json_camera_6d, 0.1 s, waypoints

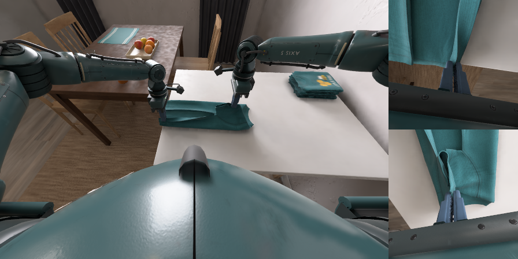R 167 -108 561, 0 62 78, 6 -78 62, 4. L -138 -53 607, -1 69 72, -5 72 -69, 4. Base. Head 0 54. Camera 1284, 0 -58 -81
{"right": {"position": [0.167, -0.108, 0.561], "rotation": [-0.998, -0.041, 0.038, 0.055, -0.783, 0.620], "gripper": 0.004}, "left": {"position": [-0.138, -0.053, 0.607], "rotation": [0.999, 0.042, -0.029, -0.050, 0.719, -0.693], "gripper": 0.004}, "base": [0.000, 0.000, 0.000], "head": [0.001, 0.948]}

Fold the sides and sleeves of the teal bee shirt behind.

{"right": {"position": [0.168, -0.112, 0.572], "rotation": [-0.998, -0.044, 0.035, 0.056, -0.803, 0.593], "gripper": 0.000}, "left": {"position": [-0.138, -0.054, 0.611], "rotation": [0.999, 0.042, -0.028, -0.049, 0.707, -0.705], "gripper": 0.006}, "base": [0.000, 0.000, 0.000], "head": [0.002, 0.941]}
